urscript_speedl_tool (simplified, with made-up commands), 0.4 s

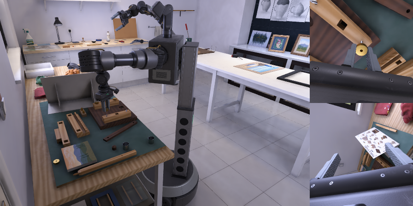R -333 146 1809, -73 50 -46, 16 78 61, 110. L -303 602 1159, 0 100 0, -49 0 -87, 25. Base. Camera 736, 1 43 90, 100 -1 0

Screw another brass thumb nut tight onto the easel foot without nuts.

right: speedl(in_tool([0.000, 0.000, 0.000, 0.00, 0.00, 0.00]), a=5)
right: rq_move(0)
left: speedl(in_tool([0.000, -0.001, 0.022, 0.00, 0.00, 0.00]), a=5)
left: rq_move(255)
set_base([0.000, 0.000, 0.000])
